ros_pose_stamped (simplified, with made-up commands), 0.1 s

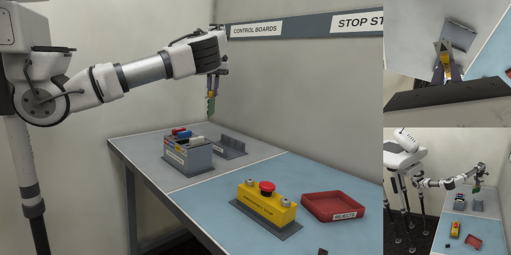R 752 315 249, 0 1 -100, 80 -61 -1, 15. Base. Camera 383 -584 399, 29 91 -30, 96 -29 3
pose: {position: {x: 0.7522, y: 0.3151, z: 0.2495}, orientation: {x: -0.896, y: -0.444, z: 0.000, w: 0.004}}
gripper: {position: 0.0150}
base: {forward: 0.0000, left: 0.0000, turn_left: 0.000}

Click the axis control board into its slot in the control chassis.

pose: {position: {x: 0.7315, y: 0.2939, z: 0.2498}, orientation: {x: -0.774, y: -0.633, z: 0.001, w: 0.004}}
gripper: {position: 0.0000}
